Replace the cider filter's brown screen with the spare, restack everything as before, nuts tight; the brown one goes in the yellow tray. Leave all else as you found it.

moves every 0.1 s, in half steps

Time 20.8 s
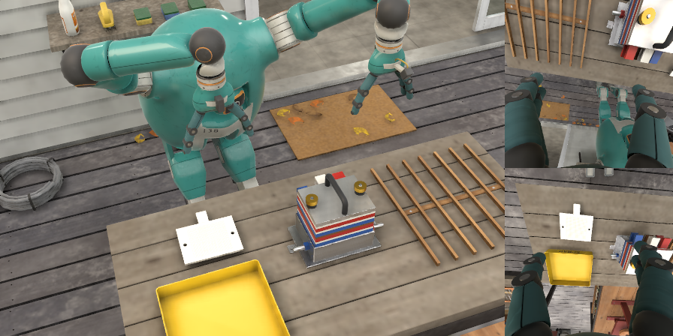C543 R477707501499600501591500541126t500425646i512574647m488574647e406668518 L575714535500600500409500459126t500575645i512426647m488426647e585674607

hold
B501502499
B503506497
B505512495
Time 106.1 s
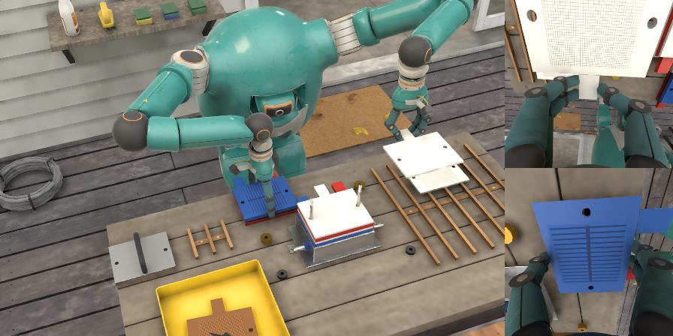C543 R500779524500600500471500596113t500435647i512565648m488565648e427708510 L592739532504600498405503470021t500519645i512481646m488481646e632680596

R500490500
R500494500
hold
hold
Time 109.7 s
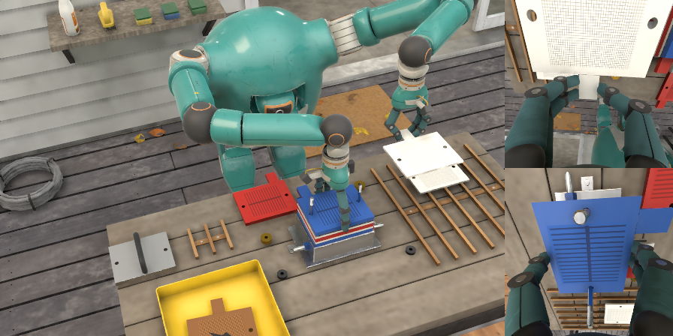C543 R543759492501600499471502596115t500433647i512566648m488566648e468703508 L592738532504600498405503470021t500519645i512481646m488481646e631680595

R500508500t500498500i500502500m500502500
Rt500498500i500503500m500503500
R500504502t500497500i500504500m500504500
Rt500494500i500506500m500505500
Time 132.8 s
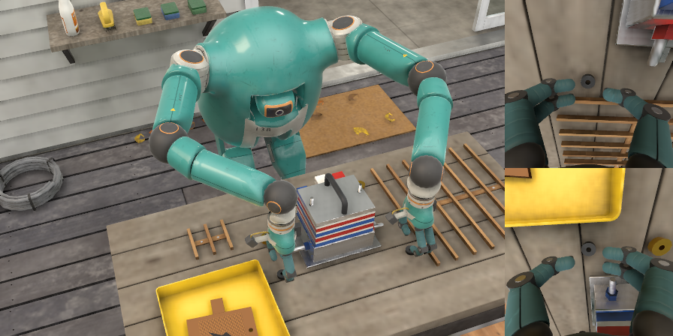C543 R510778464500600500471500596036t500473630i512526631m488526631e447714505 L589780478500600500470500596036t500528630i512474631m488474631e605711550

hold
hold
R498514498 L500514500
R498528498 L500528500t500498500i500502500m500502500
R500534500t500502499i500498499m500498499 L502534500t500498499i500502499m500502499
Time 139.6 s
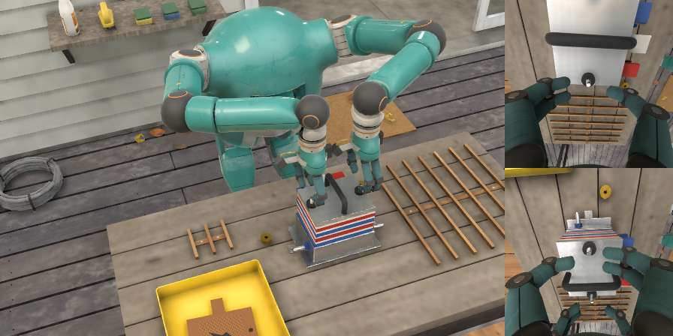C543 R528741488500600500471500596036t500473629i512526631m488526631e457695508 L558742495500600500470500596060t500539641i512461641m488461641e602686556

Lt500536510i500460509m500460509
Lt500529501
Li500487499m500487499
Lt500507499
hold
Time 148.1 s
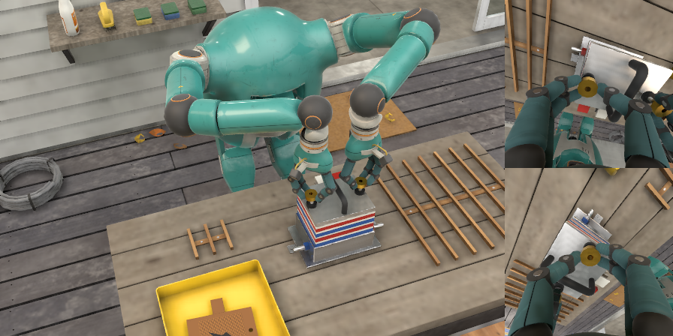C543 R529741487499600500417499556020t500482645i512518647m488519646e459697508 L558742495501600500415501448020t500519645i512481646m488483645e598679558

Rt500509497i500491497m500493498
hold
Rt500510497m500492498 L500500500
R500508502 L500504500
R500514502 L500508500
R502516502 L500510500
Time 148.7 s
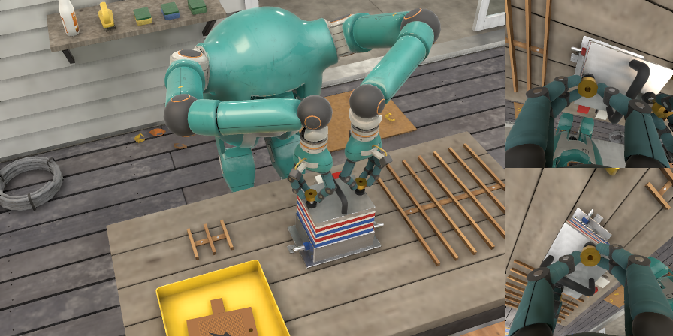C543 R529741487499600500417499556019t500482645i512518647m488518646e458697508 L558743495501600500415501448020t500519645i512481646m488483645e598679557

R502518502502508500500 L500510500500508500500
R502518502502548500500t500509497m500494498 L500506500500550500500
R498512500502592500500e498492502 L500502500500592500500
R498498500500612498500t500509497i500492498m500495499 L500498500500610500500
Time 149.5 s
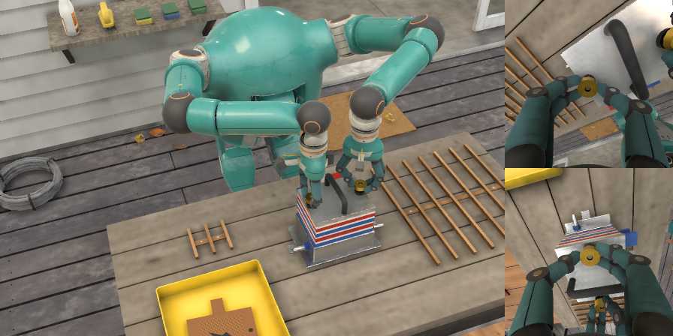C543 R529744487500600501484499599022t500480646i512518647m488519646e457696508 L558745496501600499404501528022t500520645i512480647m488482646e601683557

R500498500499418487500t500497500i500503500m500503500 L500500500501418515500t500503500i500497500m500497500
R498500500498440489500t500496500i500504500m500504500 L500500500500440510500t500504500i500496500m500496500
R500500500499478496500t500495500i500505500m500506500 L500500500499478504500t500505500i500496500m500495500
Rm500503500 L500500500500496502500m500495501
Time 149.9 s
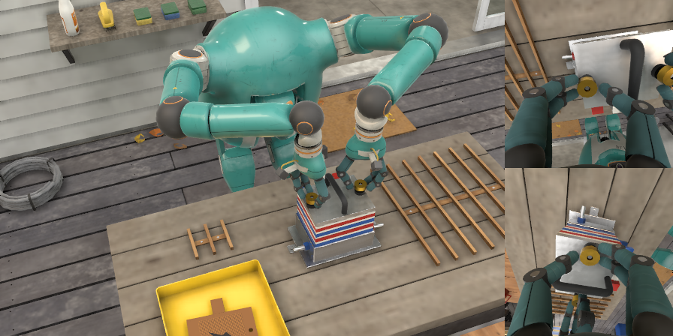C543 R529744487506600502447502585030t500476646i512522647m488523646e454698507 L558745495494600498401494488030t500524645i512476647m488477646e603683558

Ri500503500m500502500 Lt500502500m500497501
R496500501 L503502503i500499500
R476500505 L514502521
R457500511 L527502536
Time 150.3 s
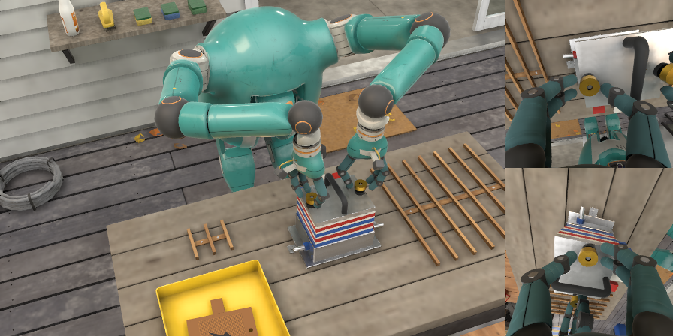C543 R527744488506600502447502585035t500473646i512525647m488525646e452698507 L559745497494600498401494488035t500526645i512475647m488474647e605683560

R454498525 L540500533
R465498538 L549500519e531496527
R494500546t500503499 L549500490
R520500547 L539500463
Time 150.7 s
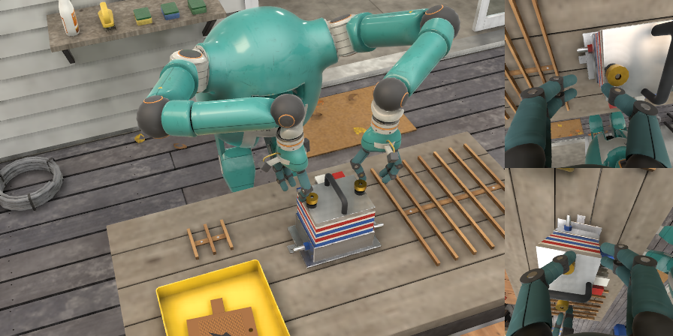C543 R519744495506600501447502585035t500473646i512525647m488525646e443698508 L569745501494600498401494488035t500527645i512475647m488474647e612682565

R543500530t500502499 L511502449
R552500505 L483502447
R542502478t500499501 L460500469
R525502460t500497501 L447500491t500503501
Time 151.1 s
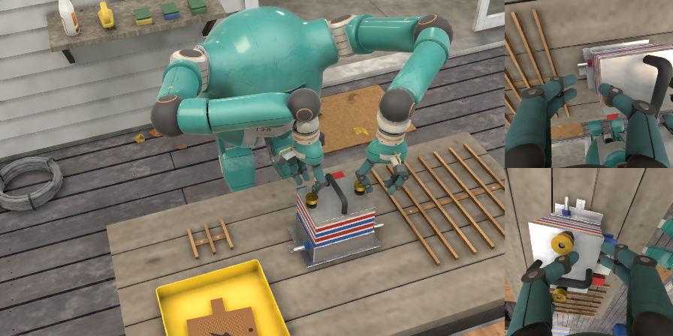C543 R529743497505600502447501585030t500478644i512525647m488525646e452697507 L568745492494600498401494487030t500522644i512475647m488474647e606685559

R502502453t500495502 L450500516t500506502
R479502457t500494501 L459500536t500508502
R459500473t500496501 L482502555
R452498494 L507500551t500501500e530484531
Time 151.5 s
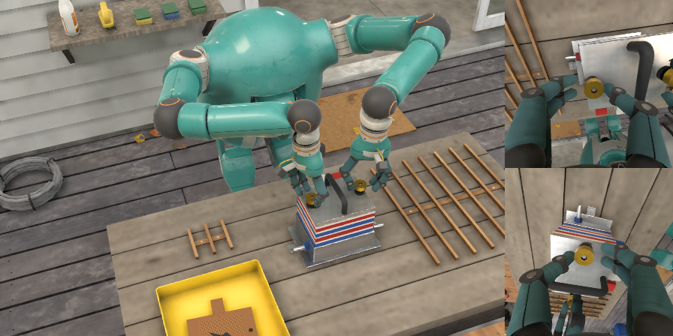C543 R526744489506600502447502585038t500470646i512525647m488525646e451698507 L560745497494600498401494488038t500530646i512475647m488474647e606683560

R458500515e456490505 L531500535t500499500
R469500532t500504499 L547500518t500498500
R490500545t500505499 L545498489t500497500
R516500550t500506499 L537498463t500496499
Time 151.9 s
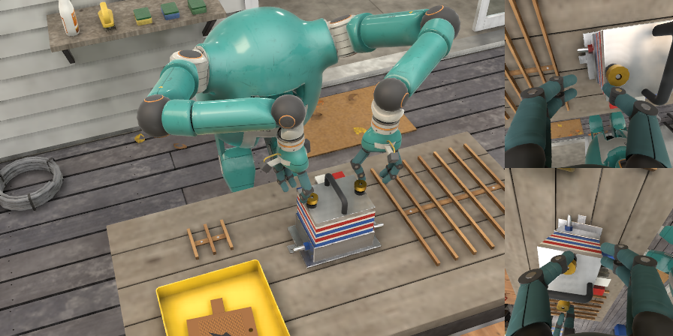C543 R519744494505600501448502585039t500470646i512525647m488525646e443697508 L569745501494600498401494488037t500528646i512475647m488474647e612683565

R543500536t500506499 L511500449
R556500508 L483502447
R543502479 L460504467t500502500
R523502460t500498500 L447502491t500504501
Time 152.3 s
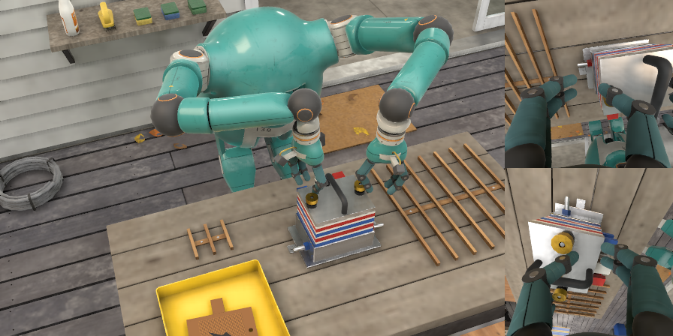C543 R529744497505600502447501585030t500478645i512525647m488525646e452697508 L568745492494600498401494488030t500522644i512475647m488474647e606685559

R500502455t500496501 L450502516
R478502458t500494501 L459502536t500508502e500480510
R459500473t500496501 L482502553t500506501e518480522
R453498492t500499500 L509498551
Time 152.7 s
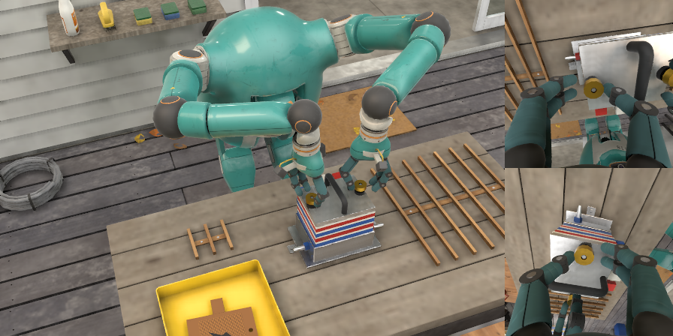C543 R526744489506600502447502585038t500470646i512525647m488525646e451698507 L560745497494600498401494488038t500530646i512475647m488474647e606682560

R456500515t500502500 L533500538t500499500
R466500534t500504499 L546500516t500497500
R490500547t500505499 L545500489
R516500548t500506499 L537500463t500496499
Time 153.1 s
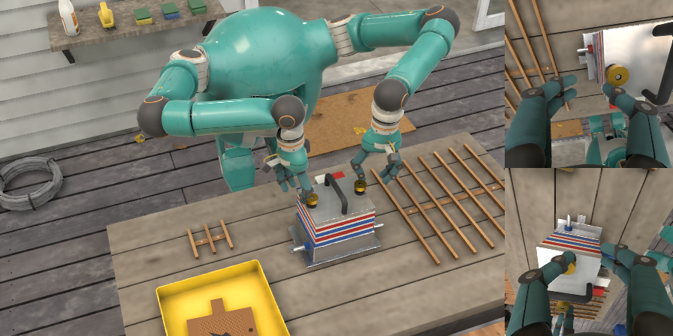C543 R519744494505600501448502585038t500471646i512525647m488525646e443697508 L569745501494600498401494488037t500528646i512475647m488474647e612683565

R544500534t500505499 L509500449
R556500508 L483502447
R541502480 L460502467
R523502462t500498501 L447502491t500503501
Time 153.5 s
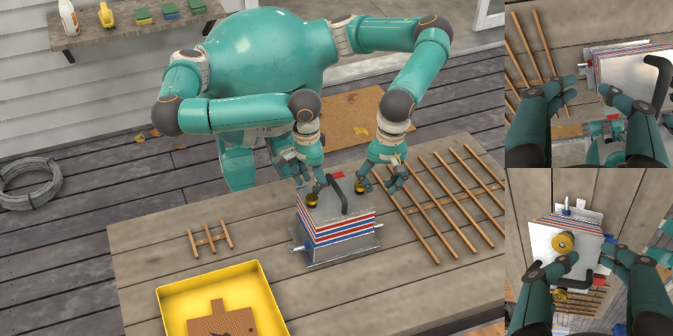C543 R529744497505600502447501585030t500478644i512525647m488525646e452697508 L568745492494600498401494488030t500522644i512475647m488474647e606685559

R500500455t500496501 L450502516t500506502
R479500457t500494502 L457500536t500508502e500482510
R457502470t500496501 L480502555t500507501
R452500494 L509500551
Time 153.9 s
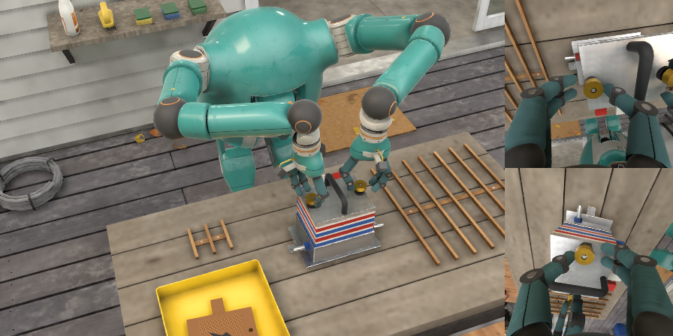C543 R526744489506600502447502585038t500470646i512525647m488525646e451698507 L560745497494600498401494488038t500529646i512475647m488474647e606682560

R458500515 L533500536t500499500
R469500532t500504499 L546500516t500497500
R490500547t500506499 L545500489
R516500550t500506499 L537500463t500496499
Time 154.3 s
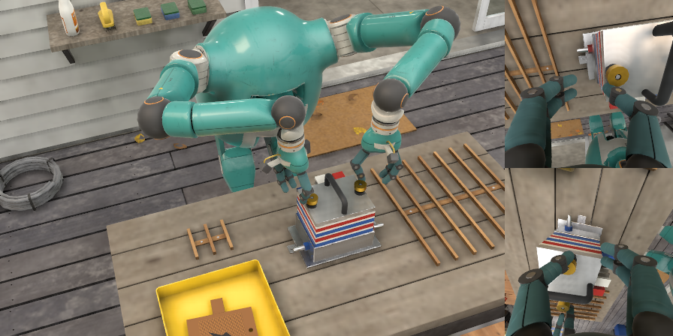C543 R519744494505600501448502585038t500470646i512525647m488525646e443698508 L568745501494600498401494488037t500528646i512475647m488474647e612683565

R543500536t500505499 L511500447t500497499
R554500507t500502499 L483502447
R542502478e545494500 L458502466t500501500
R523502460t500498501 L447502491t500503501
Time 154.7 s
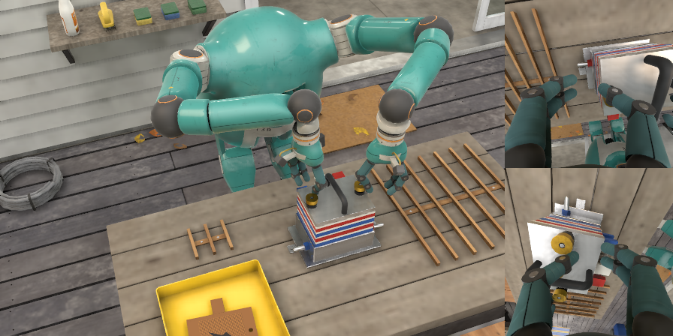C543 R529744497505600502447501585030t500479644i512525647m488525646e452697508 L568746492494600498401494488030t500521644i512475647m488474647e606685559

R500500455t500495502 L450500516t500506502e482486496
R478500458t500493502 L459500536t500508502
R457500472t500495501 L480502555t500507502
R452498494 L509498551
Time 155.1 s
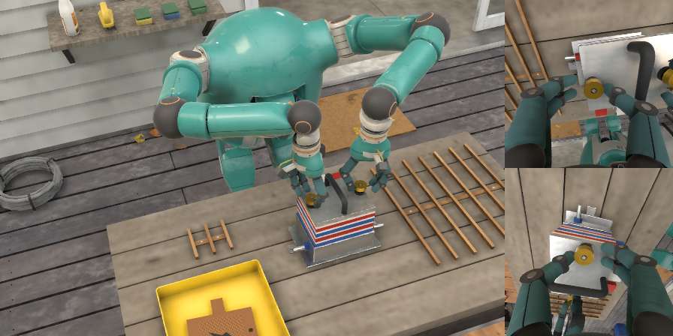C543 R526744489506600502447501585038t500470646i512525647m488525646e451698507 L560746497494600498401494488038t500529646i512475647m488474647e606683560

R458500515 L533498536
R467500532t500504499 L546500516t500498499
R490500545t500506499 L545502489t500497499
R516500550t500507499 L536500465t500495499
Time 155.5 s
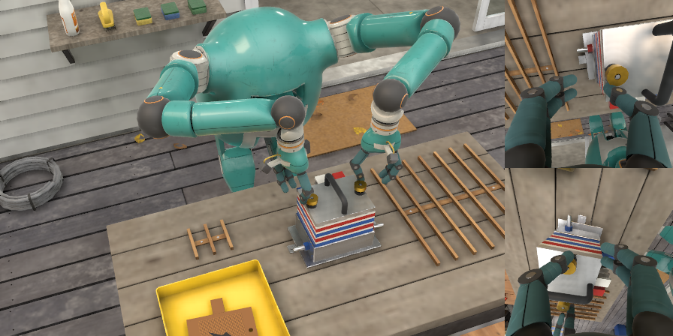C543 R519744494505600501448502585039t500470646i512525647m488525646e443697508 L568746501494600498401494488038t500529646i512475647m488474647e612683565

R543500536t500506499 L511500447t500496499
R554502507 L483502445
R541502480 L461502465
R523500462t500498500 L449502491t500502501e467492481
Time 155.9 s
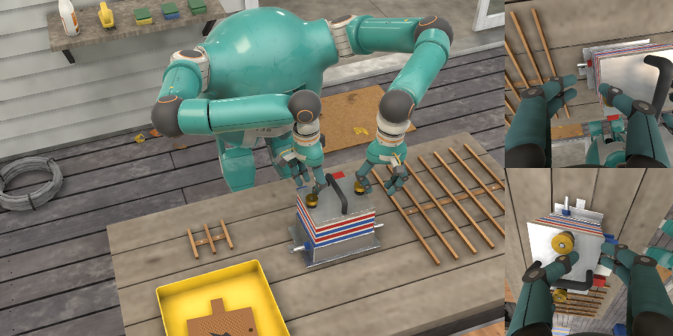C543 R529744497505600502447501585030t500478644i512525647m488525646e452697507 L568746492494600498401494488030t500522644i512475647m488474647e606685559

R500500455t500495501 L450500516t500505501
R479502457t500494501 L459500536t500508502
R457502472t500495501 L480502555t500507501
R452498494 L509498553
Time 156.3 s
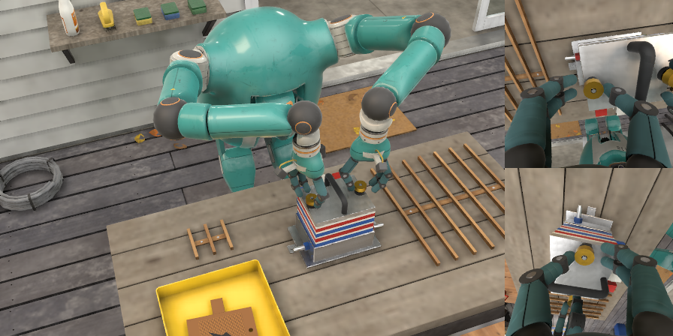C543 R526744489506600502447501585038t500470646i512525647m488525646e451698507 L560746497494600498401494488038t500529646i512475647m488474647e606683560

R458498515t500502500 L533500536
R469500532 L546502516t500498500
R490500547t500506499 L545500489t500497500
R518500551t500507499 L539498463
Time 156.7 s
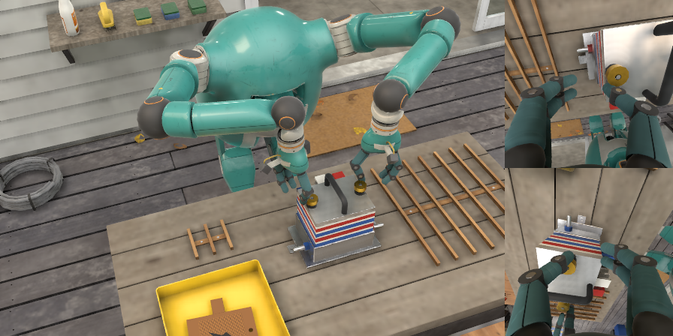C543 R519744494505600501448502585039t500470646i512525647m488525646e443698508 L568746501494600498401494488037t500528646i512475647m488474647e612683565

R548500541t500506499 L511500447t500497500
R562500517 L483502447
R549500482t500499500 L460502467t500501500e455496470
R531500453t500500501i500499500 L445500490t500501500i500501500m500501500e465490482
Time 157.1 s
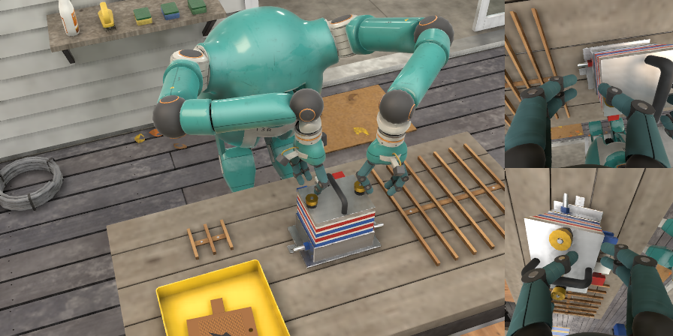C543 R530744498505600502447501585033t500475645i512525647m488525646e453698507 L568746492494600498401493488031t500522645i512475647m488474647e606685559

R502502445t500503499i500497499m500498500 L444498514t500503501i500502500m500502500
R480502449t500501500i500498500 L448498532
R480500469 L469500532t500503501
L489498514t500501500
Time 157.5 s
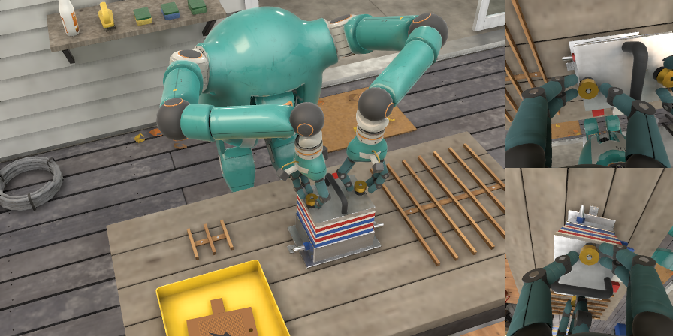C543 R529745487506600502447501585030t500476645i512523647m488524646e454699507 L558746495494600498401494488032t500525646i512476647m488476647e603683558

Lt500500499
Rt500499500 Lt500499500
Lt500499500
L500500500
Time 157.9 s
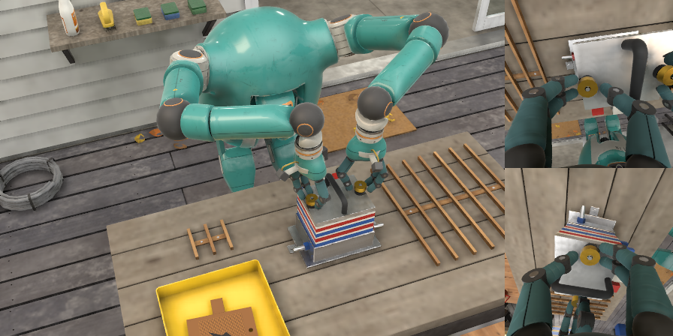C543 R529745487506600502447502585031t500475645i512523647m488523646e454699507 L558746496494600498401494488031t500525646i512477647m488476647e603683559

hold
hold
hold
R474498507t500498500i500502500m500502500e471494502 L514500521t500502500i500498500m500498500
R452498512e450490504 L528500539
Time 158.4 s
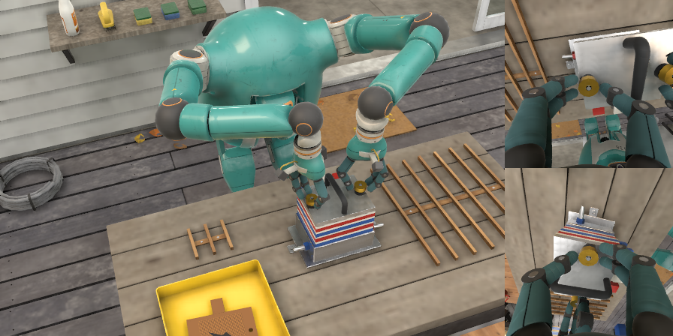C543 R527745488506600502447502585032t500475645i512524647m488524646e452698507 L559746497494600498401494488032t500525646i512476647m488476647e605682560

R454498525 L540500533
R467500538 L549502519
R494500546t500503500 L548498488
R520500547 L537500463
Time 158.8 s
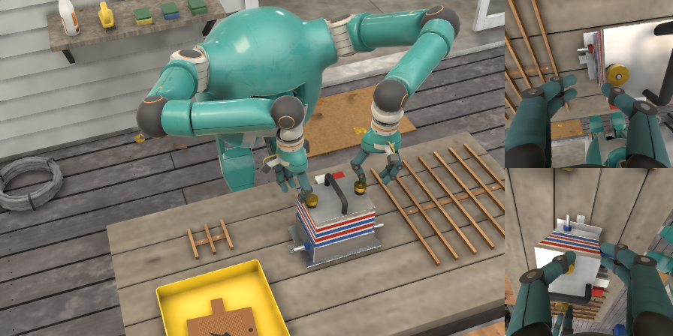C543 R519745495506600501447502585035t500473645i512525647m488525646e443697508 L569746501494600498401494488035t500527646i512475647m488474647e612683565

R543500536 L509500449
R558500515 L482502449
R551502482 L460502467
R532500454 L449502491t500504501
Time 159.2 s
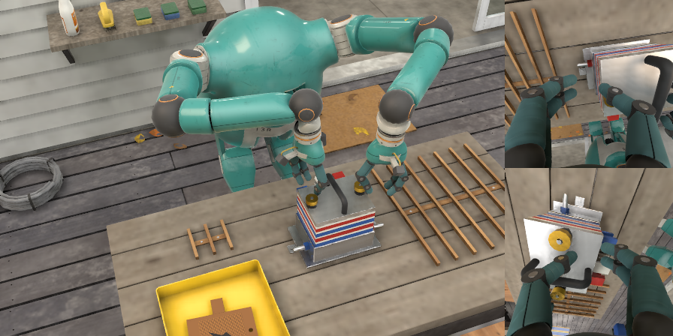C543 R530745498505600502447501585034t500474646i512525647m488525646e453697508 L568746491494600498401494488031t500522645i512475647m488474647e606685559

R502500443 L450500516
R477500446 L459500536t500507501e500482510
R454498468 L482500553
R442498494 L509498551t500501500
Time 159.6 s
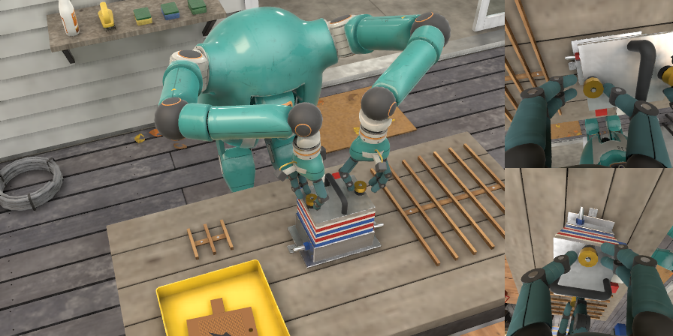C543 R526744487506600502447501585034t500474646i512525647m488525646e452699507 L560746497494600498401494488038t500529646i512475647m488474647e606683560

R448500522 L532500533t500499500
R462500545 L546502514t500498500
R492498558 L545500489t500497500
R522500558e510488502 L536500465
